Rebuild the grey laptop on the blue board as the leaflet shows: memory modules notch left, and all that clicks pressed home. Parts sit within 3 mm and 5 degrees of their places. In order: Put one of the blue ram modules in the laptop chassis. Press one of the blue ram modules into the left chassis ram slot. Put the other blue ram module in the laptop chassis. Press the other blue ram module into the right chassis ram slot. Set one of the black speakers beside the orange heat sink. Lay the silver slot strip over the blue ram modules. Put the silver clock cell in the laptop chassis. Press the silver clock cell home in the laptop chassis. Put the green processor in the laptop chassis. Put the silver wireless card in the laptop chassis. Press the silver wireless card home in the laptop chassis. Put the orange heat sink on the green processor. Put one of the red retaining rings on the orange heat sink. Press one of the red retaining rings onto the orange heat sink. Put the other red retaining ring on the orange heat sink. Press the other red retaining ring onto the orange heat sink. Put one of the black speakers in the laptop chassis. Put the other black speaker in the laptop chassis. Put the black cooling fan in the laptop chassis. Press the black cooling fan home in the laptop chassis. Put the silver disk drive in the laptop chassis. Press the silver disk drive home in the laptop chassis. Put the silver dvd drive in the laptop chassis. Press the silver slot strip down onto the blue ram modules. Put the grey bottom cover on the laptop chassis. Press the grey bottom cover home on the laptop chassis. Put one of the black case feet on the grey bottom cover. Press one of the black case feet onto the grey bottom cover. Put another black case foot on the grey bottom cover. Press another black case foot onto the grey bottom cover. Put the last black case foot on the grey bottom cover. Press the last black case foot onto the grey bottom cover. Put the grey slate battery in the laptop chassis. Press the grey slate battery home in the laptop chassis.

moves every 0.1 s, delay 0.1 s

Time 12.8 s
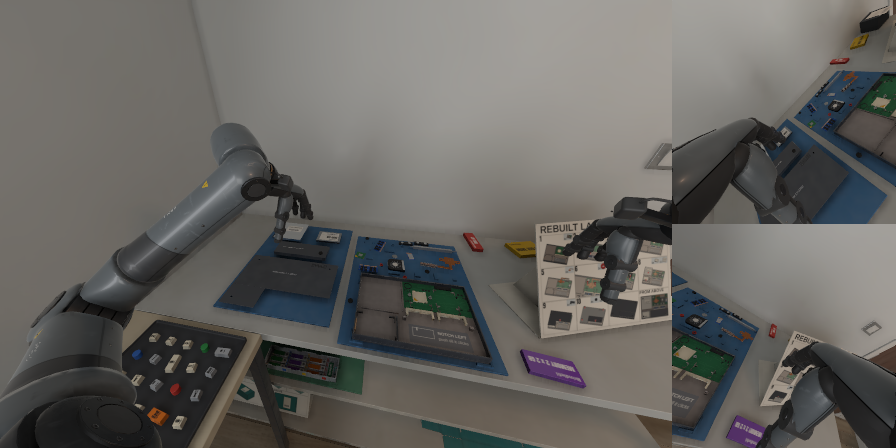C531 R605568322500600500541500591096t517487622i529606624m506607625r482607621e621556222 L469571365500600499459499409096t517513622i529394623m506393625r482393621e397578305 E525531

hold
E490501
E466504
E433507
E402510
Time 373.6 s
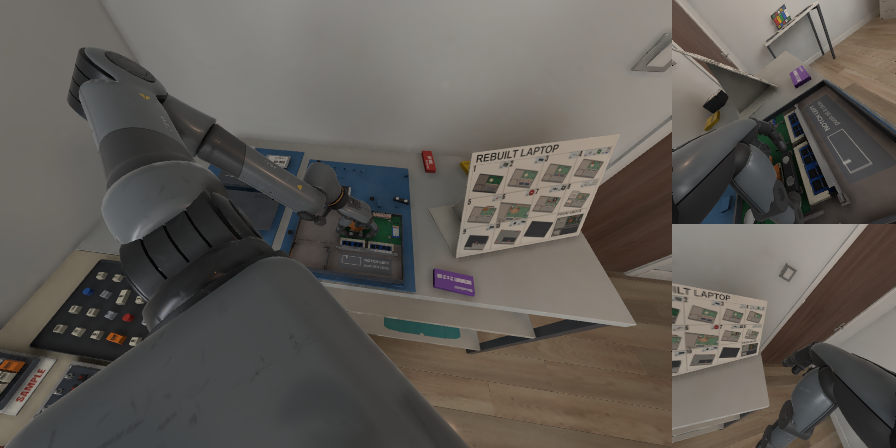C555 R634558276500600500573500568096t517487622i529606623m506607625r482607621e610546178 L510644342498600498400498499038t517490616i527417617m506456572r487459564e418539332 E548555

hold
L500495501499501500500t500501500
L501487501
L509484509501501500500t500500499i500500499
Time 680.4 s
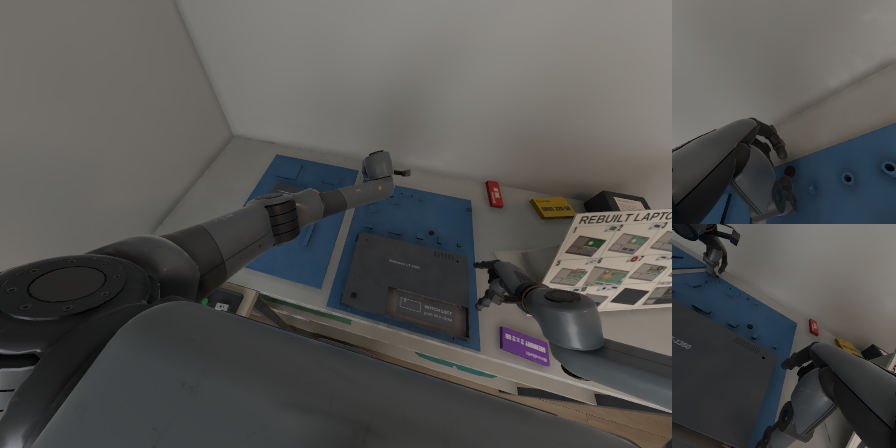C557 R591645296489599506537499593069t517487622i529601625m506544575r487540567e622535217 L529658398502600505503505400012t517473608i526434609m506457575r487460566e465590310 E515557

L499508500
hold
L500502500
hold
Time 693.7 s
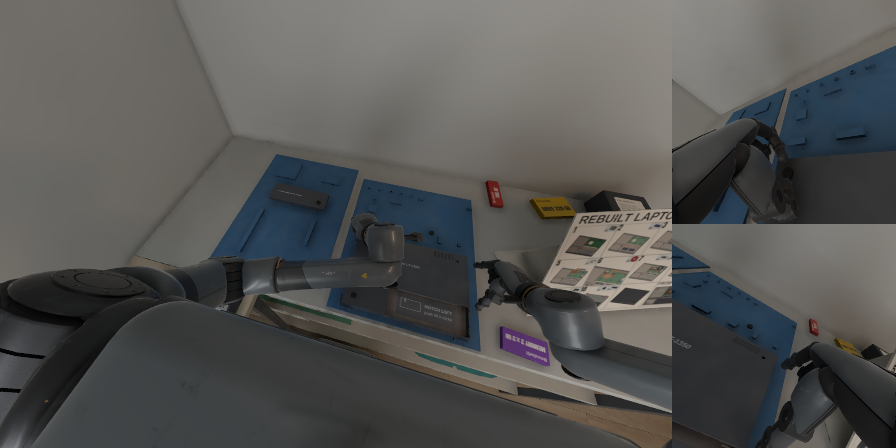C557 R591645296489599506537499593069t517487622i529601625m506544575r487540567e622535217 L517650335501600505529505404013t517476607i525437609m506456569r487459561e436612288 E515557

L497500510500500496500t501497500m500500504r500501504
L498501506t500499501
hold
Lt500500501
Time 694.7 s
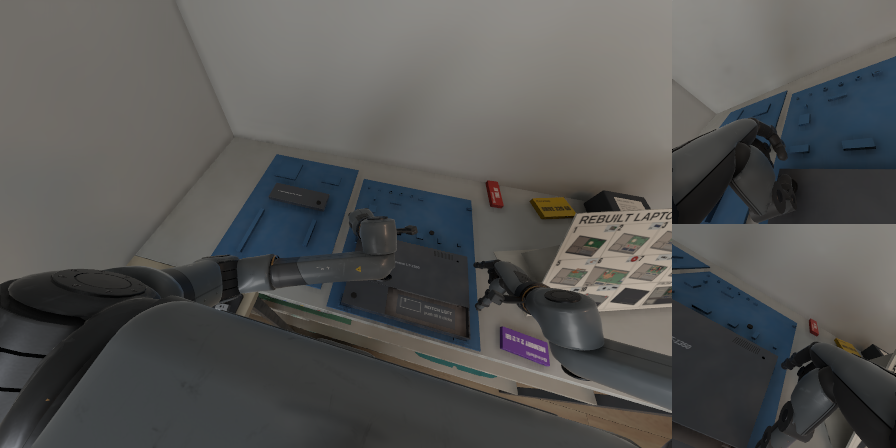C557 R591645296489599506537499593069t517487622i529601625m506544575r487540567e622535217 L516651338505600505529504404010t517472608i526436609m506457575r487460566e434612288 E515557

L499511500
L499513501
L499515502
L499515502
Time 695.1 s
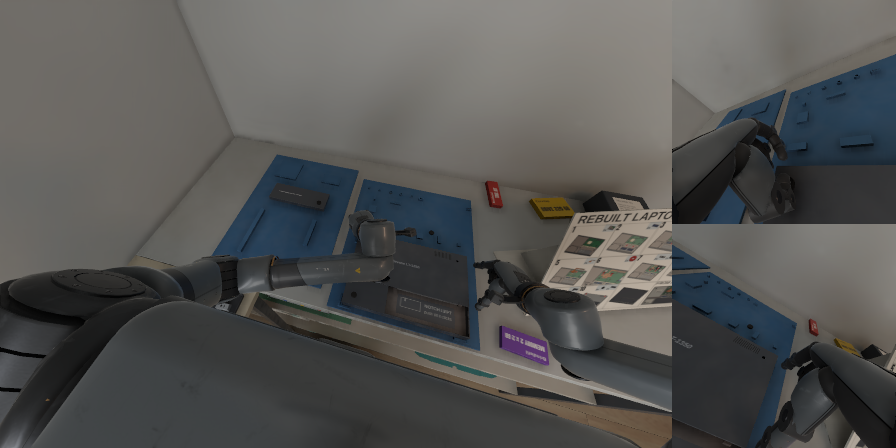C557 R591645296489599506537498593069t517487622i529601625m506544575r487540567e622536218 L517652339506600506529504404008t517470605i526436609m506457575r487460566e434612289 E515557

Lt501502504
hold
Lt501503506
Lt501504506
Lt501504507
Lt502505507
Lt502505507
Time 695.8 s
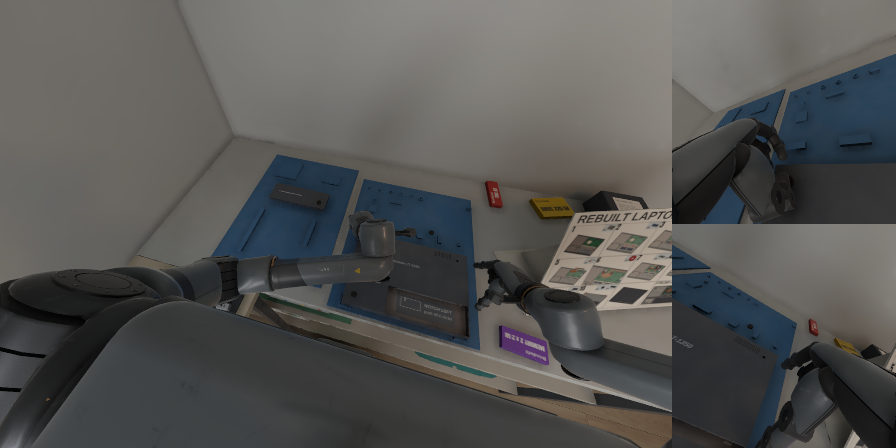C557 R591645296489599506537498593069t517487622i529601625m506544575r487540567e622536218 L517652339507600505529503404007t517470604i526436609m506457575r487460566e434612289 E515557

Lt502506508
L499514503
L499509502t501506508
L500504501t501506508
L501498500
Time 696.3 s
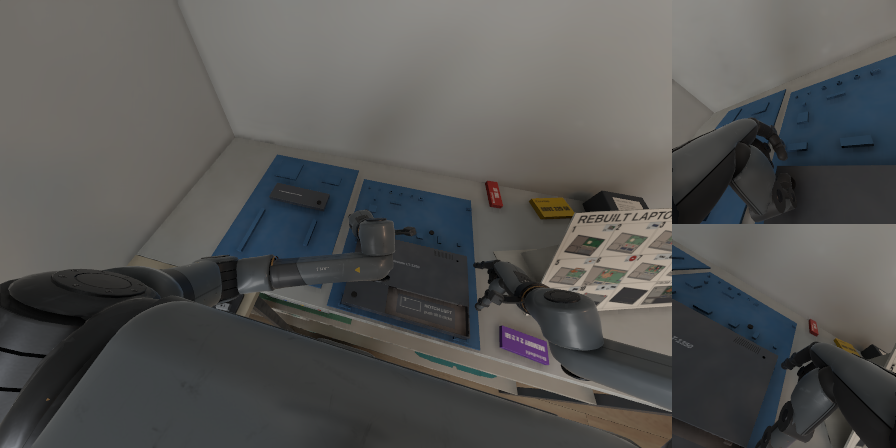C557 R591645296489599506537498593069t517487622i529601625m506544575r487540567e623536218 L517652339507600505529503404008t518470607i526436609m506457575r487460566e434612289 E515557

L501492499t501506505
L501488498
L501486498t500501498e501497505
L500491498t499497495
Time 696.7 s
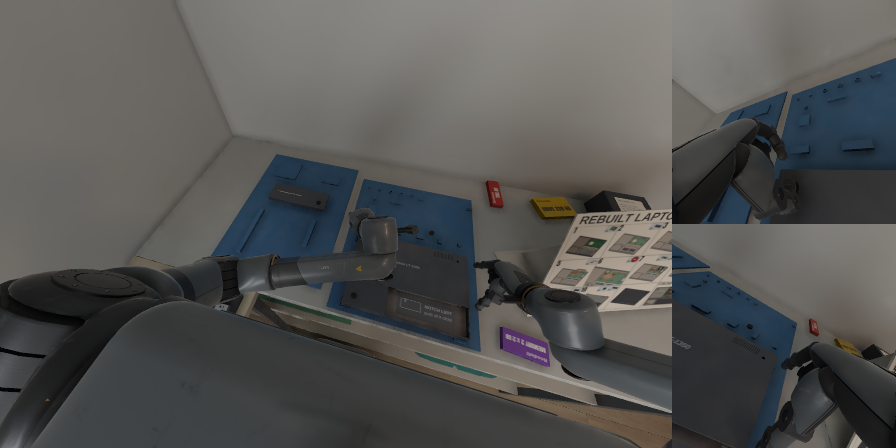C557 R591645296489599506537499593069t517487622i529601625m506544575r487540567e622535216 L517648337506600505529503404013t518476613i526436609m506457575r487460566e434612288 E515557

Lt499496495
L500500501
hold
Lt500499499
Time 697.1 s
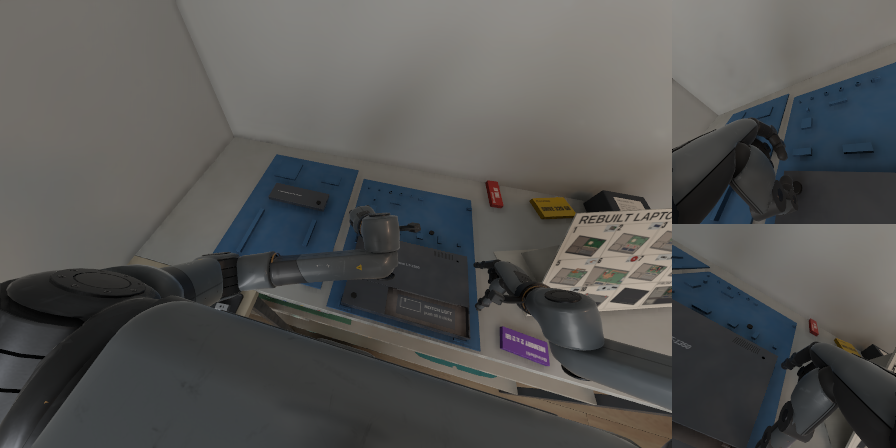C557 R591645296489599506537499593069t517487622i529601625m506544575r487540567e622535217 L517646337505600505529503404010t518473608i526436609m506457575r487460566e435611289 E515557

hold
hold
hold
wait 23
L498492501500501500500
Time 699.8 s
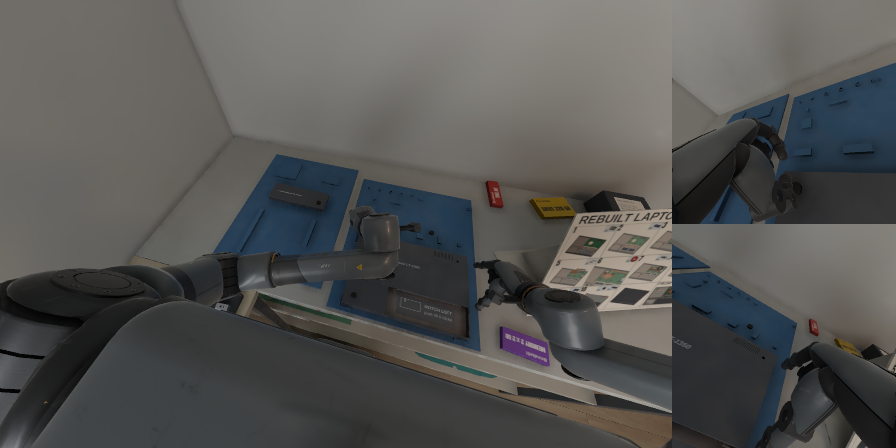C557 R591645296489599506537499593069t517487622i529601625m506544575r487540567e622535217 L517646337505600505529503404009t518472608i526436609m506457575r487460566e435611289 E515557

L494485504500502500500t499503500i500497500
L482488514500505500500t500509500i501491500
L469495525499509501500t499514502i501486501
L461499530499511502500t500517508i501483508e458484505
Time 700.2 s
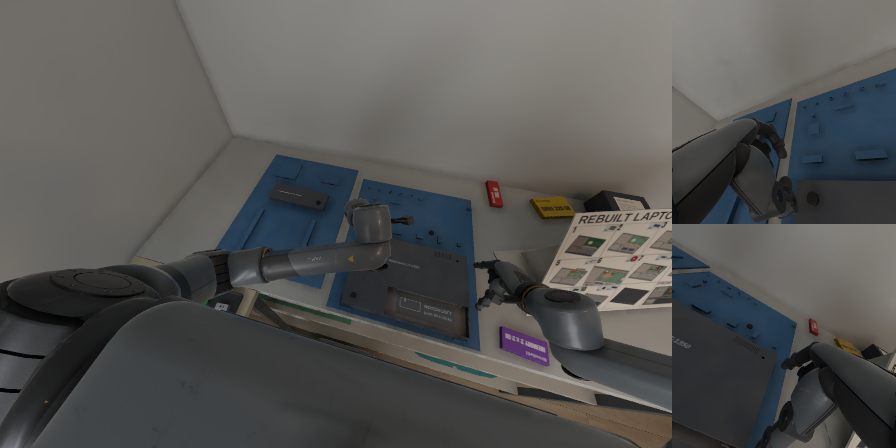C557 R591646296489599506537499593069t517487622i529601625m506544575r487540567e622535217 L511641342505600505523503403017t517477608i526431609m506457575r487460566e430610290 E515557

L458500532499512502500t499517514i501482516
L458500533499513501500t500517514i501485514
L458500532499513501500t500518508i501485507
L458499532500512502500i501490502e464475500
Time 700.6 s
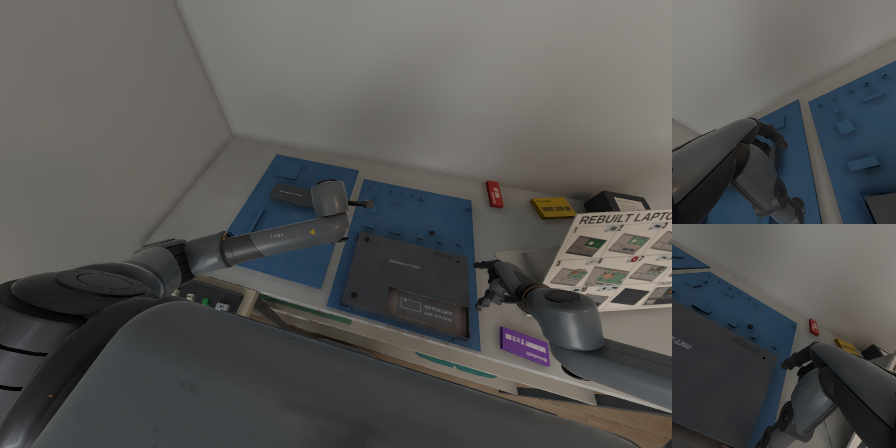C557 R591645296489599506537499593069t517487622i529601625m506544575r487540567e622535217 L493641356504600502504502400049t516498623i528408624m506457575r487460566e413602291 E515557

L458499533500512502500e468473501
L459500533499512501500e473474500
L459500532499512501500i500501500e477475500
L461501530500512502500e482477501
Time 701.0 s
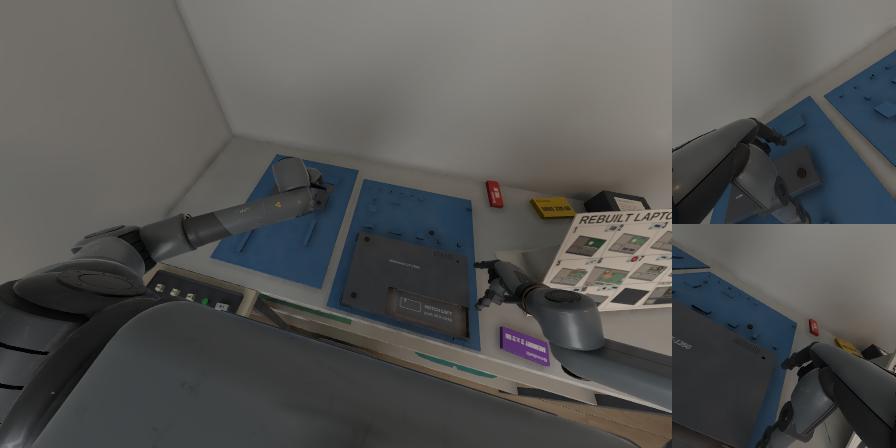C557 R591645296489599506537499593069t517487622i529601625m506544575r487540567e622535217 L475641370502600500485500401063t517507623i528400625m506457575r487460566e399591291 E515557

L466503527500510502500e487481501
L478508518500506501500
L490512508500503500500
L497509502
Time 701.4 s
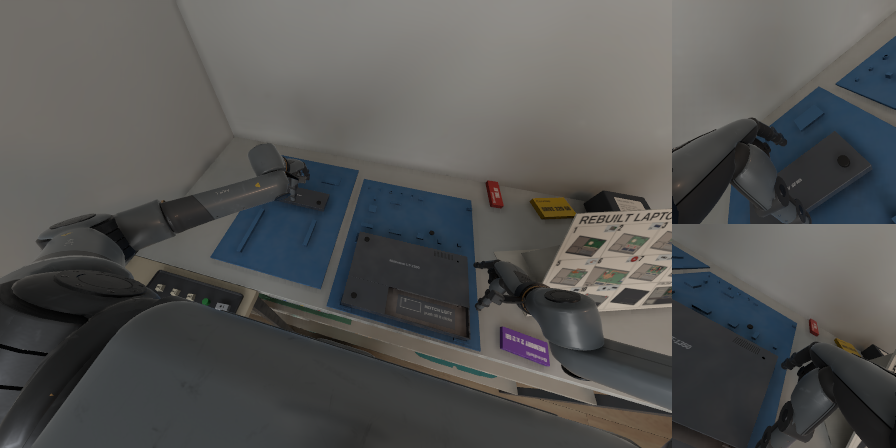C557 R591645296489599506537499593069t517487622i529601625m506544575r487540567e622535217 L462644380500600500473500404063t517507623i528400625m506456575r487460566e393583292 E515557

hold
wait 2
Lm500500501
L500501500t500502500i500498500m500498514r500501506
Lt500504499i500495499m500487534r500499526
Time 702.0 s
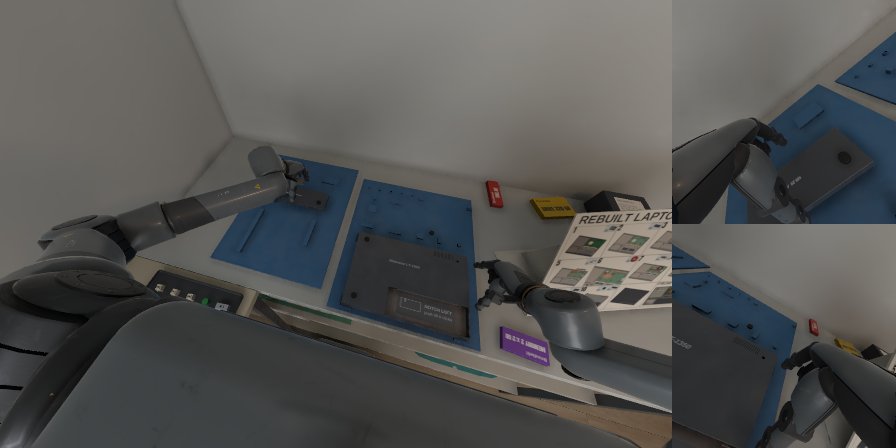C557 R591645296489599506537499593069t517487622i529601625m506544575r487540567e622535217 L462645380500600500472500404063t517507623i528400625m506457575r487460566e393584292 E515557

Lt500505498i501494498m500457546r499474550
Lt500504499m500445536r495437548
Lm500451517r495435529
Lm500472502r497460506
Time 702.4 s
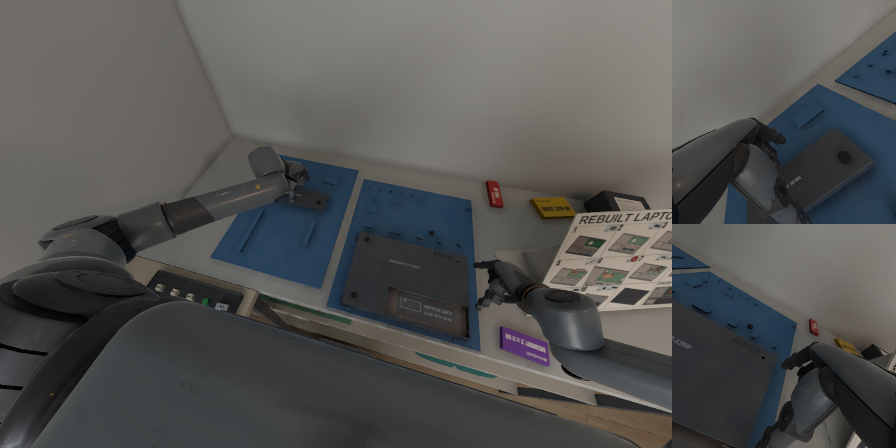C557 R591645296489599506537499593069t517487622i529601625m506544575r487540567e622535217 L462646380500600500472500404086t517512622i529397624m506422622r486439616e393584292 E515557

Lm500487499r498483498
hold
hold
Lr500498499
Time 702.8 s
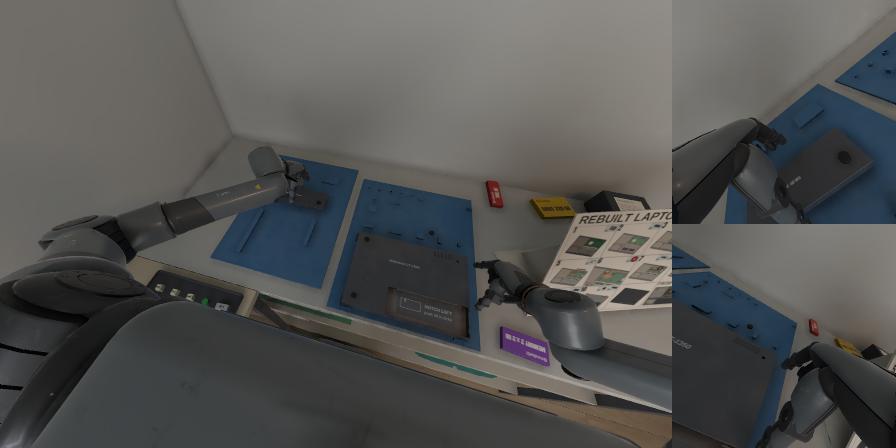C557 R591645296489599506537499593069t517487622i529601625m506544575r487540567e622535217 L462646380500600500472500404096t516513622i529397625m506394624r482395622e393584292 E515557

hold
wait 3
R500500501t499503501i500502500
R497500507500501499500t500512502i500496500
R494500516500502499500t500516500i499490500
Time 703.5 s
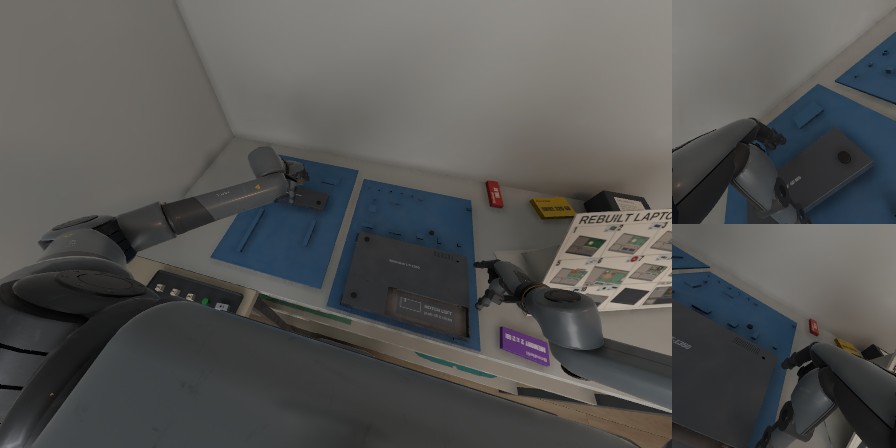C557 R591645296489599506537499593068t517489622i529602625m506544575r487540567e622536217 L462645380500600500472500404096t516513622i529397625m506393624r482393621e393584292 E515557

R490500527499504498500t500515497i499488499 L500500500
R487500537499505497500t500511492i499489494e501509543
R484500544500505497500t500511486i499489488
R483500547500506497500t500511487i499488485
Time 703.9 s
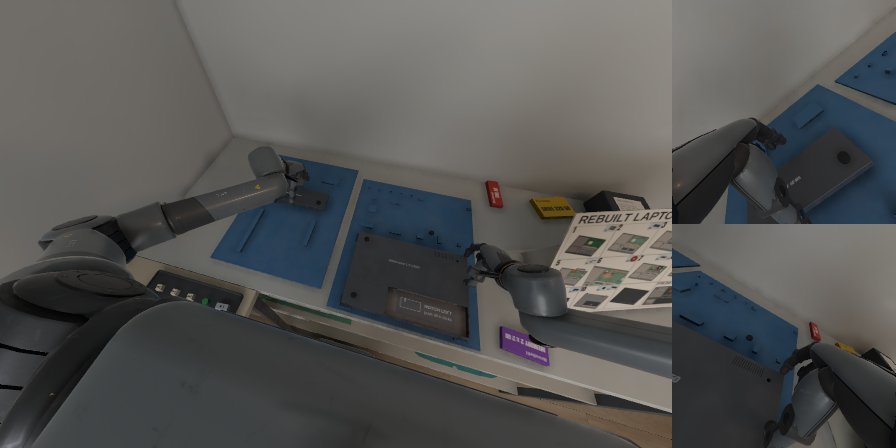C557 R586646310493600506543498590041t517507619i527587622m506544575r487540567e623539229 L462645380500600500472500404096t516513622i529397625m506393624r482393621e393584292 E515557

R482500547500506497500t500511491i499490489
R482499547500506497500t500511497i499490495e485510550
R483499546500506497500i499490499e483507547
R483501544500505497500t500503500i500495500e480507544
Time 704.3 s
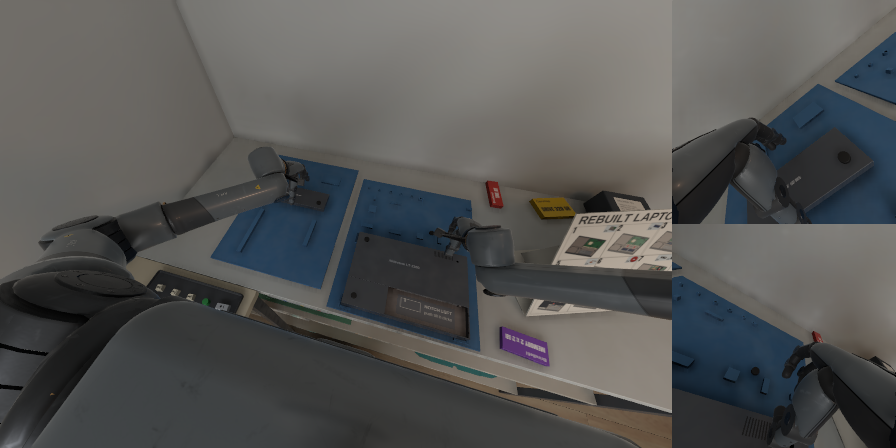C557 R578646331497600505551497586021t517521608i526573609m506544575r487540567e619544251 L462646380500600500472500404096t516513622i529397625m506393624r482393621e393584292 E515557

R487509534500504497500t500501500i500495500 L500500500
R492516522500503498500i500497500
R497517509t500501500
R500514502t500503500
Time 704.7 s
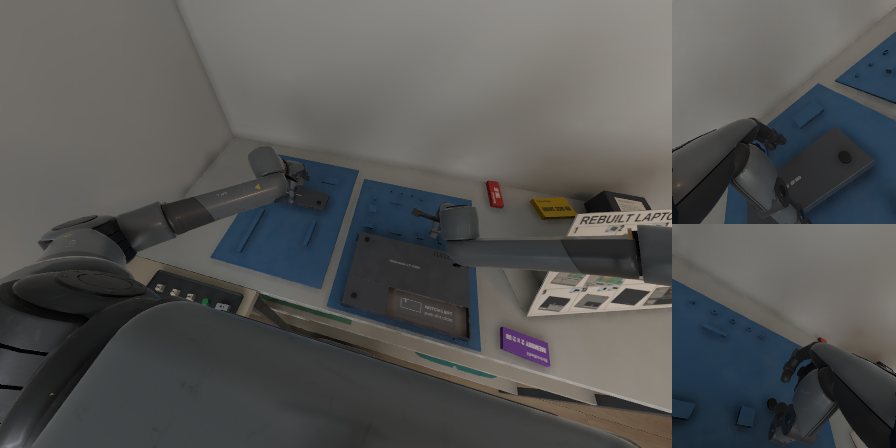C557 R574651343501600505555496583015t517523608i526567609m506544575r487540567e611549266 L462646380500600500472500404096t516513622i529397625m506393624r482393621e394584291 E515557

R500508499t500502499i500497499r500500499
Rt500507498i499493497m500500498r500500497
Rt500500499i500499499m500501500r500500499
R500500500t500501500i500502501m500500501r500500501
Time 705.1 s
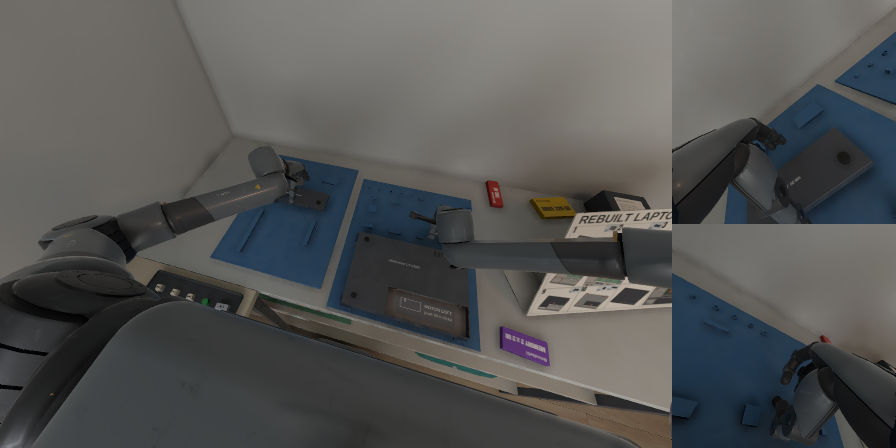C557 R573653344501600505555495583009t517528607i525562607m506544574r487540565e610552268 L462645380500600500472500404096t516513622i529397625m506393624r482393621e393584292 E515557

Rm500500501
hold
Ri500501500
hold
hold
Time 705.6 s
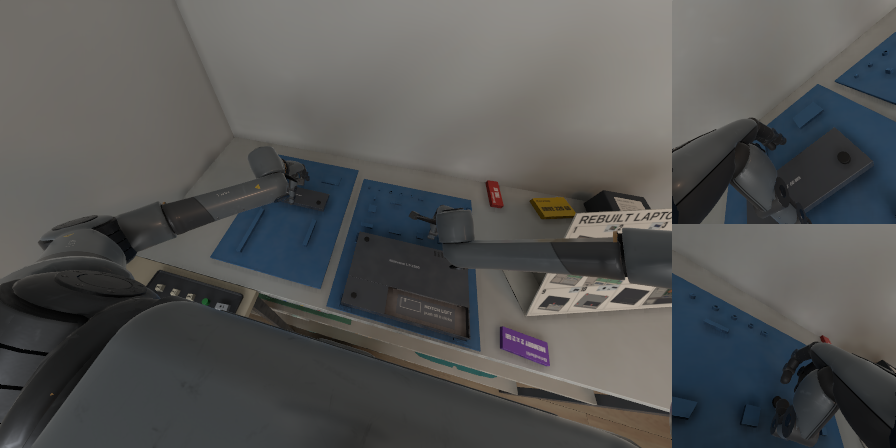C557 R573654344501600505555495583011t517527607i526565609m506544575r487540567e610552268 L462645380500600500472500404096t516513622i529397625m506393624r482393621e393584292 E515557

hold
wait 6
R502504498
R503508496
R503510496499500499500
